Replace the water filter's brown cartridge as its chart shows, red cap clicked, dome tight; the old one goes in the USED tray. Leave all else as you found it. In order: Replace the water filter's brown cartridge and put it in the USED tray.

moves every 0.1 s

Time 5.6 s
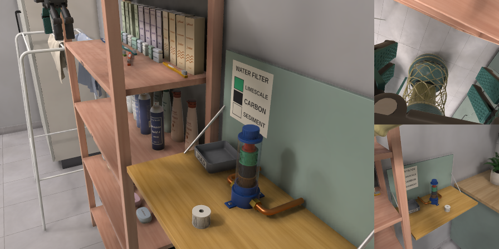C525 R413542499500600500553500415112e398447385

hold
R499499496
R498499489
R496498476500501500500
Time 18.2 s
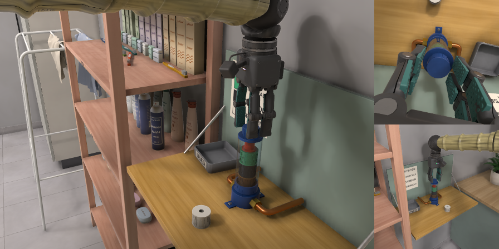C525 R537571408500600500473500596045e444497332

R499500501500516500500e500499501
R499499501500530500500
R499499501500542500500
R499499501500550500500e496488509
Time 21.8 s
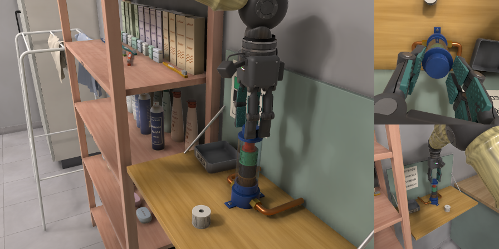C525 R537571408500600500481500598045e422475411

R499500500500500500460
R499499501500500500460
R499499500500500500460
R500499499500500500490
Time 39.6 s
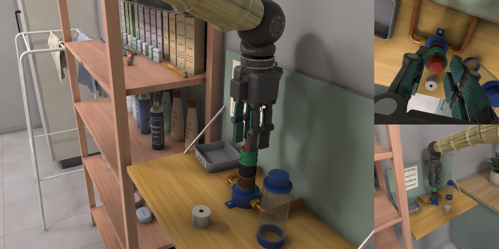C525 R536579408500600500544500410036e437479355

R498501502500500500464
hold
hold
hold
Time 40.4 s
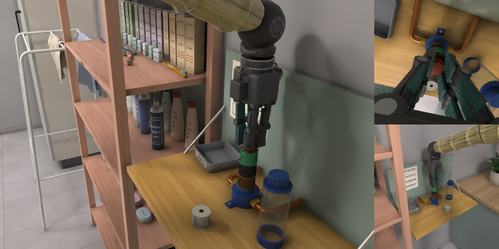C525 R536578408499600500544500410016e436479355

R497468502
R489480503
R481498505
R472511508
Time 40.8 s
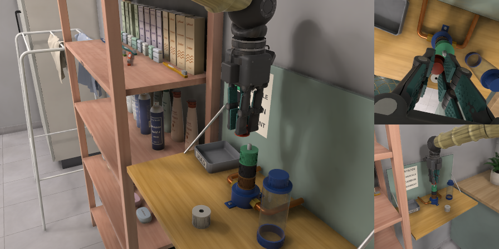C525 R532571410500600500544500410016e433474354

R464520510
R462530510
R467539509e498498500
R474546507e504505502
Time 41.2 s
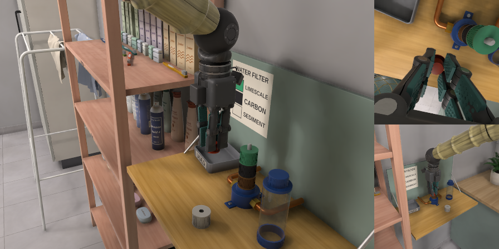C525 R516586415500600500544500410016e429470354

R479548505
R484548504
R490545504
R495536503
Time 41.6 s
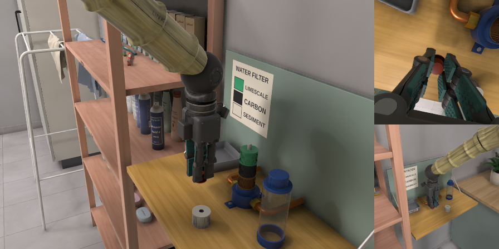C525 R510606416500600500544500410016e433474358

R498527501
R499517500
R499510500
R499506500e503504498
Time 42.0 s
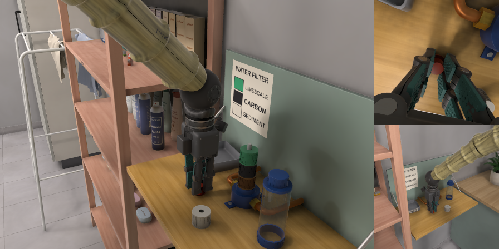C525 R510613416500600500544500410016e436478360

R500504500
hold
hold
R500501500500500500519
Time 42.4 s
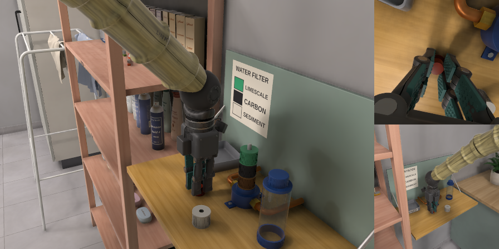C525 R510613416500600500544500410016e437479360

R500500500
hold
R499497501
R499490501
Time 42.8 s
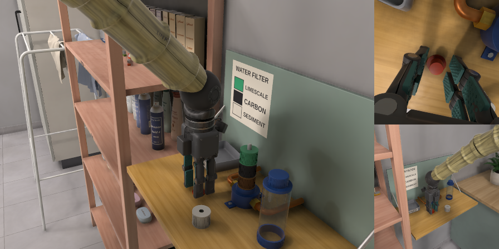C525 R510613416500600500544500410036e437478359

R500482500500500500518
R501469500
R502457499
R505448499e485483487
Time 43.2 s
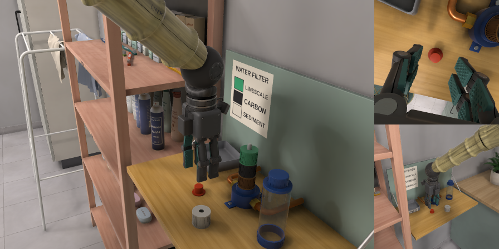C525 R511598416500600500544500410054e432473357

R509446498e487486487
R517448495
R526453493
R534465491
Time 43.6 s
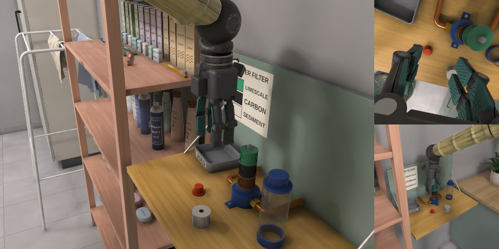C525 R520577414500600500544500410054e428469353

R540480489
R540500489
R535516491
R521527495e518522503
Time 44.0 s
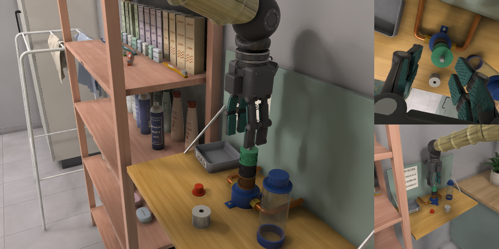C525 R535578409499600500544500410054e435477355

R509529498
R501523500
R499515500
R499507500
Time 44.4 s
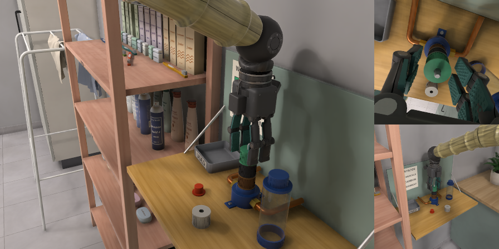C525 R536586409500600500544500410054e439482355

hold
hold
hold
R499499501500500500460
R500499501500500500460
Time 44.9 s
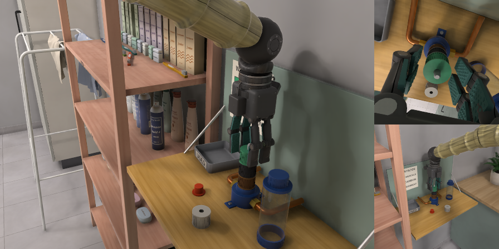C525 R536587409500600500544500410053e439482355

R500500501500500500460
R499500500500500500462
R499499501
R499493501
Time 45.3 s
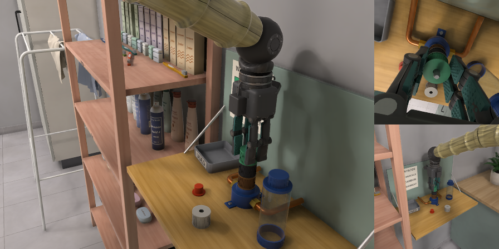C525 R536587408500600500544500410035e439482356

R499484501
R499471501
R498463501
R498462502
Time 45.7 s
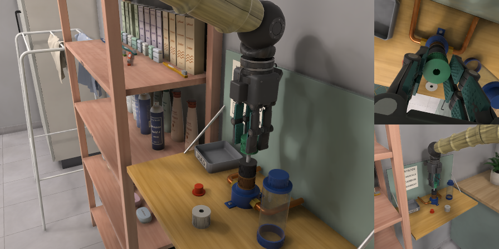C525 R536578408500600500544500410034e436478355

R496468503
R489484509e493492499
R480506515
R473521521
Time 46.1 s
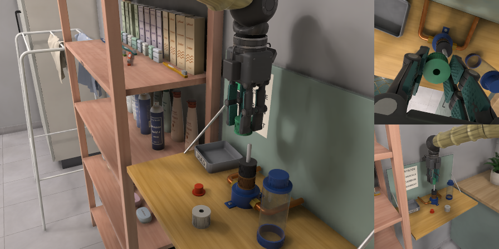C525 R532571412500600500544500410034e433474355

R468528525
R465532527
R466535527
R468538526e501501514
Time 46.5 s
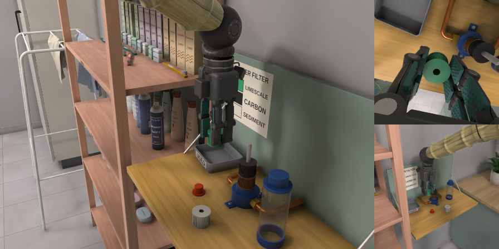C525 R520583422500600500544500410034e431471362

R469541525
R472542522
R475541519
R482536514
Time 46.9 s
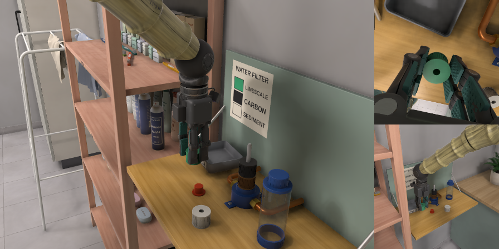C525 R506603433500600500544500410034e433474370

R490529508
R496520503
R499512500
R499506500
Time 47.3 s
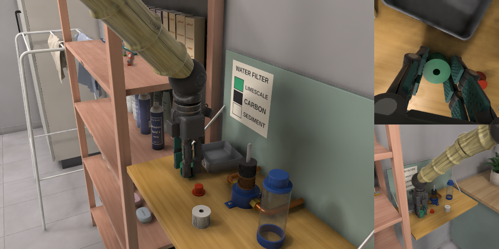C525 R504612435500600500544500410034e435477374

R499504500e503504498
hold
R500504500
hold
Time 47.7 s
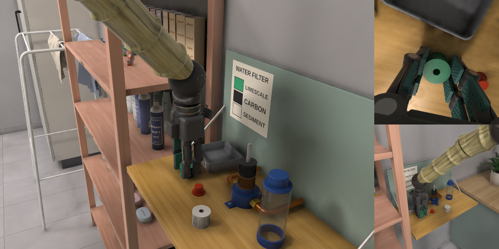C525 R503613435500600500544500410034e435478373

hold
R500502500500500500519
R500500500
hold
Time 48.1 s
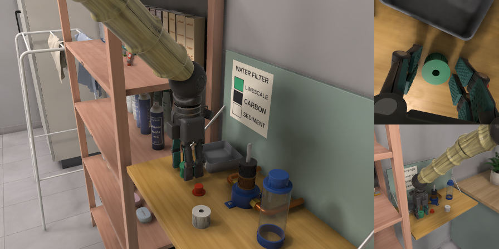C525 R504613435500600500544500410054e435478373

R499496501
R499491501
R500485500
R502474499
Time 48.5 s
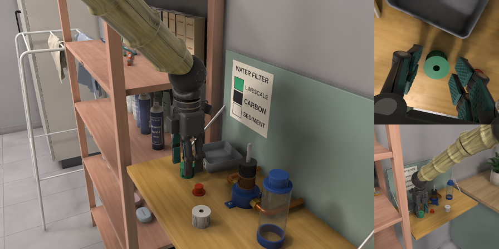C525 R504609435500600500544500410054e434476373

R504463497
R509456492
R515455487e492489480
R522458482e496494479
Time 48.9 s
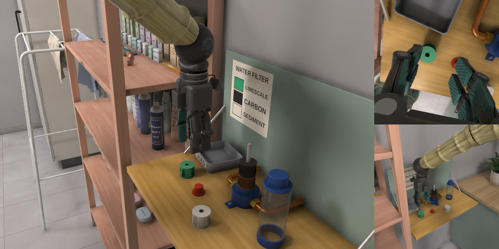C525 R509590431500600500544500410054e430470366

R527461479e498497481
R529465477e500501484
R531468476e503504485
R534476473
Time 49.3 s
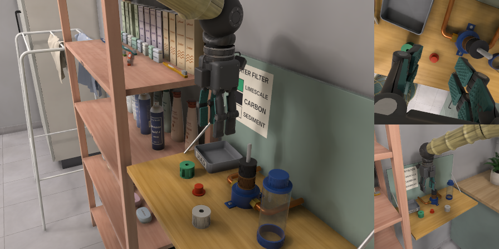C525 R521575421500600500544501410054e430470359

R536485472
R532500475
R526513480
R518529486
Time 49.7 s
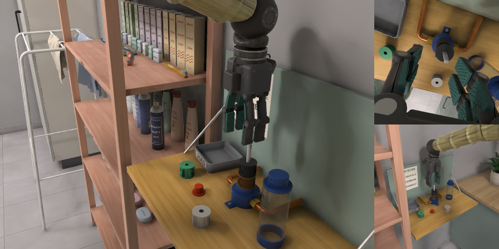C525 R533576411499600500544501410054e435476356

R511539492
R505539496e512517499
R501532499
R499521500
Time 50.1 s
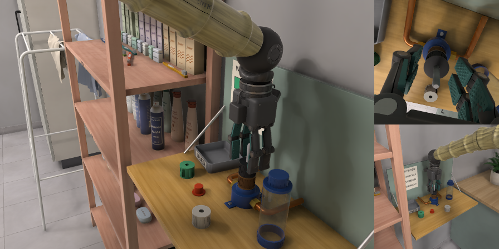C525 R536591408499600500544500410054e440484356

R498512501
R499504501
hold
hold
hold
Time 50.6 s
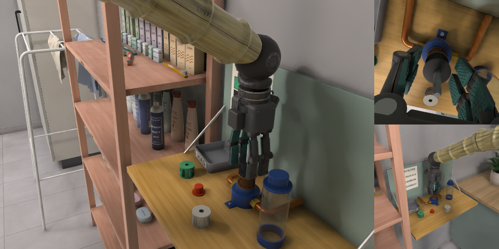C525 R536595408500600500544500410054e441485356

R500500501500500500460
R500500501500500500460
R499499500500500500460
R499499500500500500464
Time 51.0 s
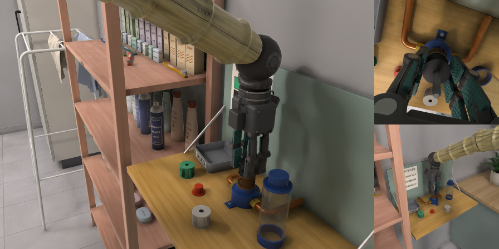C525 R536595408500600500544500410035e441485356

R499498501
R499492501
R499483501
R499472501
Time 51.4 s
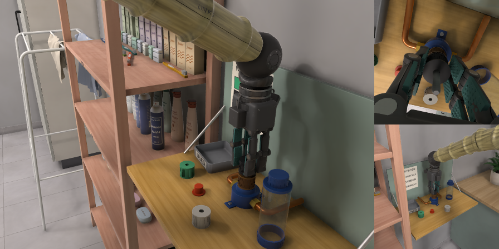C525 R536593408499600500544500410035e440484356

R498464501
R498461501
R499460501
R498462501e492490495
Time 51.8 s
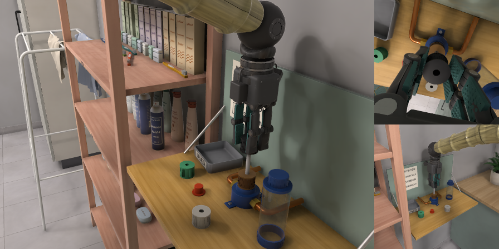C525 R536578409500600500544500410035e436478355

R496468501e493491494
R488485500e491490494
R480506500
R470520500
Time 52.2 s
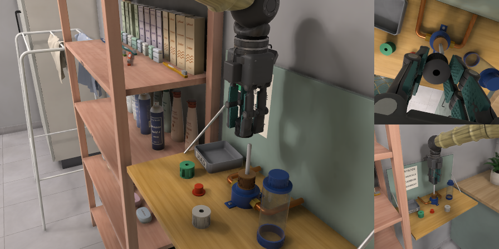C525 R532571409500600500544500410035e433474353

R463528500500500500500
R459533500
R459537501
R461539501
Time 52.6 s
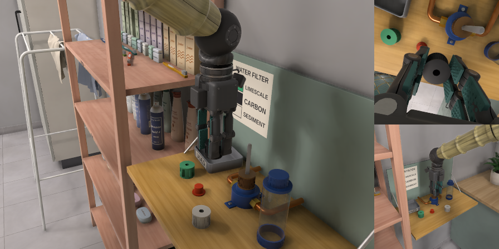C525 R517583409500600500544500410035e428469350

R463540501e498498499
R465540501e501500501
R468540500e503502505
R477535500e504504507
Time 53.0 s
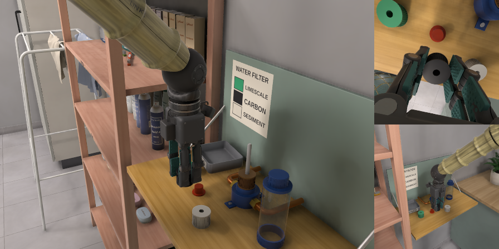C525 R500603410500600500544500410035e428469351

R486528500e506506506
R493519501e506506504
R498511501
R499506500
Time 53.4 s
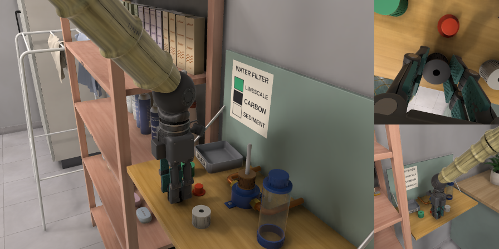C525 R497612410500600500544500410035e430471353

R500504500
hold
hold
R500501500500500500519
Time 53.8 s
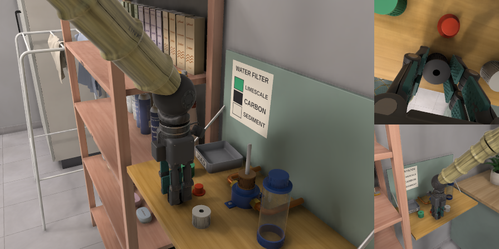C525 R497613410500600500544500410035e431471353

R499500500
hold
R500497501
R500492501
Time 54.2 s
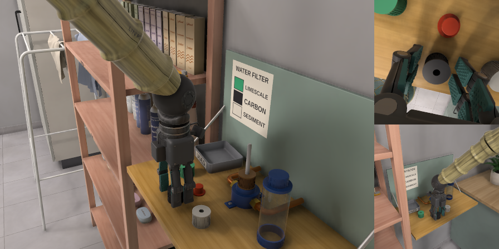C525 R497613410500600500544500410054e430471353

R500485500
R502474500
R505463500
R513457500
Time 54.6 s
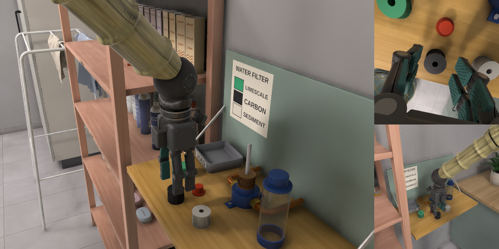C525 R497605410500600500544500410054e426467351

R522456500e494495490
R530458500e499500493
R534461500e502503497
R537464500e506507502
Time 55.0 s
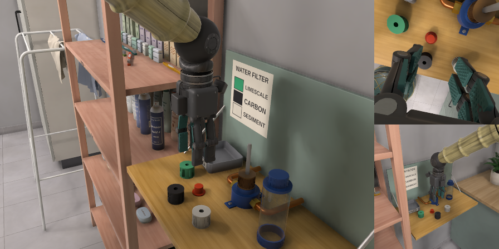C525 R510585409500600501544501410054e425466348

R540469501e511510506
R541480500e515515509
R540493500e518519512
R535511500e520523512
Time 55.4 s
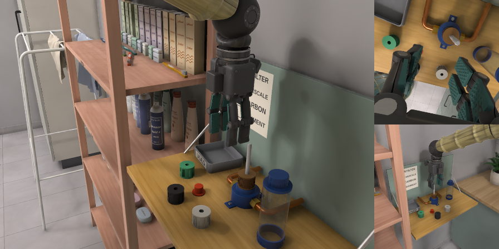C525 R527575409499600500544501410054e431473351

R528525500
R519539500
R511545501
R504542501
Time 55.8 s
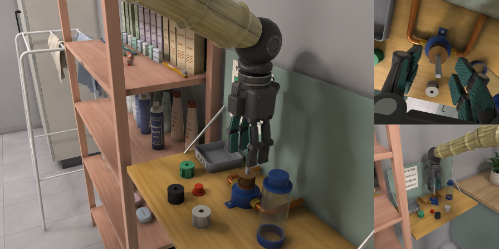C525 R536587409499600500544500410054e439483356

R501534500
R499522500
R499512500
R499505501
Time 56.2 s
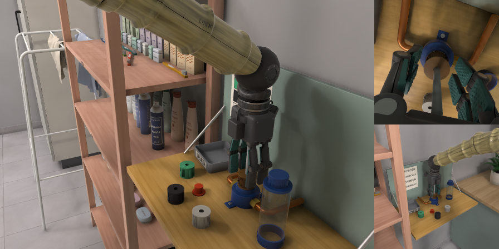C525 R536601409500600500544500410054e442487357

hold
R499499500
hold
hold
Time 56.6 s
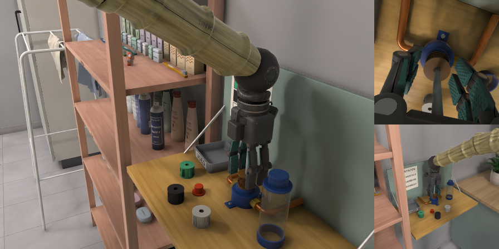C525 R536601409500600500544500410054e442487357

hold
R500499501500500500460
R500499501500500500460
R499500500500500500460
R499500500500500500460e501501496
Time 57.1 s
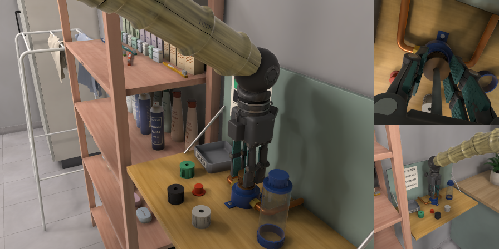C525 R536601409500600500544500410035e442487357

R499500500500500500490
R499500500500500500490
R499496501500500500490
R499489501
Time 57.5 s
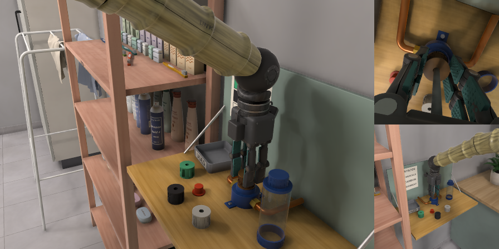C525 R536601409500600500544500410035e443487357

R499477501
R498465501
R498460501
R499456501
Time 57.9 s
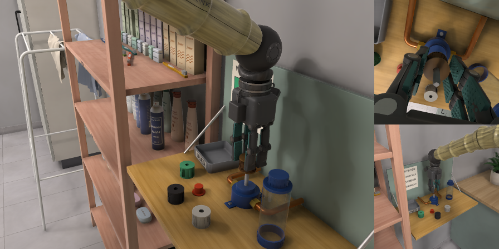C525 R536589409500600500544500410035e440483356

R499457501
R498459501e492490496
R498462501
R498465501
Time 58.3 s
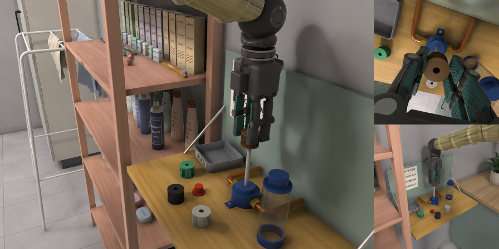C525 R537573409500600501544500410035e436478354

R497474507
R494492516499501500500
R493513528499502500500
R491523538500503500500
